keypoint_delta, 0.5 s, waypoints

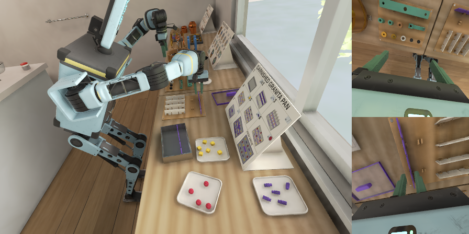R 62 574 979, -1 100 1, -100 -1 2, 22. L -121 402 1239, 1 100 0, -4 0 -100, 110. Base. Camera 659, -8 60 79, 99 13 0

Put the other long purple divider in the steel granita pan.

R499551500502500500502501501 L500500500 B500500500
